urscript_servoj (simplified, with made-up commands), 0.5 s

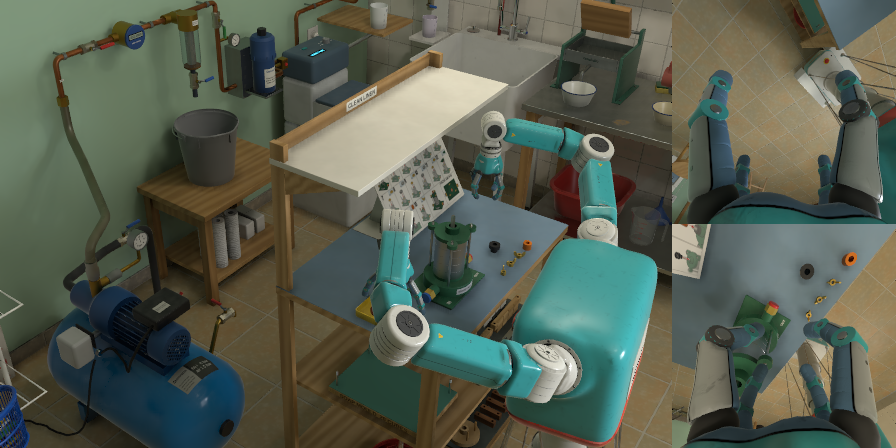R joints 87 95 -66 97 -72 101 46, 415 -474 268, 0 0 -100, -92 38 0, 60, tips 0 -36 123, 36 0 123, 0 37 123, -36 0 123. L joints 106 59 -67 101 -65 102 -21, 416 179 312, 0 0 -100, 0 -100 0, 126, tips 0 73 123, 73 0 123, 0 -73 123, -73 0 123. Torso joints 390. Base. Camera -156 1532 1486, 39 -74 -55, -88 -47 0
right: servoj([1.5119, 1.6635, -1.1582, 1.6894, -1.2635, 1.7684, 0.8037])
right: rq_move(134)
right: set_thumb([0.000, -0.036, 0.123])
right: set_index([0.036, 0.000, 0.123])
right: set_middle([0.000, 0.037, 0.123])
right: set_ring([-0.036, 0.000, 0.123])
left: servoj([1.8482, 1.0288, -1.1720, 1.7699, -1.1367, 1.7876, -0.3582])
left: rq_move(0)
left: set_thumb([0.000, 0.073, 0.123])
left: set_index([0.073, 0.000, 0.123])
left: set_middle([0.000, -0.073, 0.123])
left: set_ring([-0.073, 0.000, 0.123])
set_torso([0.390])
set_base([0.000, 0.000, 0.0000])

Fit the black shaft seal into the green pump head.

right: servoj([1.2596, 1.7861, -1.2496, 1.7167, -1.3166, 1.4682, 0.6221])
right: set_thumb([0.000, -0.037, 0.123])
set_base([0.000, 0.000, 0.0001])
